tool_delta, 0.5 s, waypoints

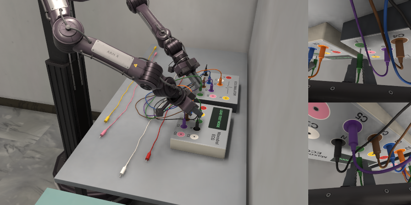R 167 654 954, 64 71 30, -42 0 91, 12. L 198 654 1168, 54 60 -59, 73 0 68, 11. Base. Camera 751, 0 54 84, 100 0 0

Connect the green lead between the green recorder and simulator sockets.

R511500509500500500489 L511500507500500500489 B500500500
